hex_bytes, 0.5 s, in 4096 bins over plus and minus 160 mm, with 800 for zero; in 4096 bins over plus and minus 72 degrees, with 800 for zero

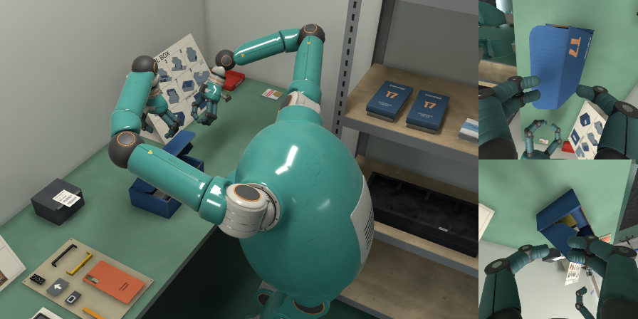R -152 1012 1449, -43 80 -42, 53 -15 -83, 25, tips 0 -21 129, 12 20 131, -12 20 131. L -254 935 1277, 8 100 1, -92 7 39, 50, tips 0 34 131, 12 -33 132, -12 -33 132. Base. Camera 1201, 0 63 78, 100 1 0

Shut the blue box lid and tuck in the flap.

800800800800800800CE98008008008008008008008008006F883482E7FE8428519B0800800800800800800800800800800800800
